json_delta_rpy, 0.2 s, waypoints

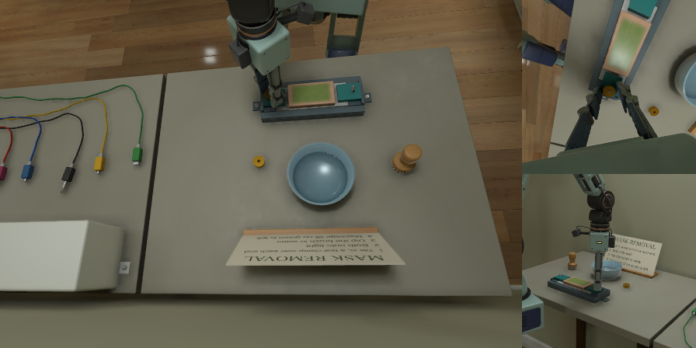R 364 9 58, -1 -1 -100, 63 77 -1, 36. Base. Camera 706 162 594, -27 -21 -94, -27 95 -14

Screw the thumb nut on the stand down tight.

{"arm": {"rotation": {"roll": 0.5, "pitch": 0.1, "yaw": 15.0}, "grip": 0.12}, "base": {"forward": -0.2, "left": 0.0, "turn_left": 0.0}}
